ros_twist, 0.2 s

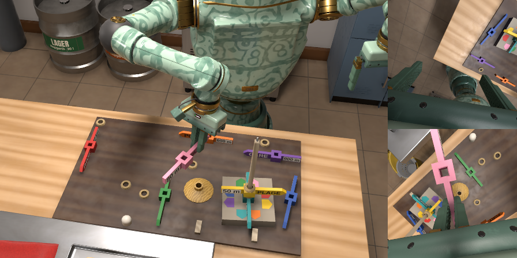R 555 -226 1044, 15 -15 -98, -67 -74 1, 9. L 481 240 1153, 0 0 -100, 0 -100 0, 110. Base. Camera 1270 -294 1890, -67 6 -74, 9 100 -1

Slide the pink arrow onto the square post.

right_twist: {linear: {x: -0.030, y: 0.224, z: 0.150}, angular: {x: -0.01, y: -0.02, z: 0.88}}
right_gripper: {position: 0.000}
left_twist: {linear: {x: 0.000, y: 0.000, z: 0.000}, angular: {x: 0.00, y: 0.00, z: 0.00}}
left_gripper: {position: 0.110}
cmd_vel: {linear: {x: 0.000, y: 0.000}, angular: {z: 0.00}}
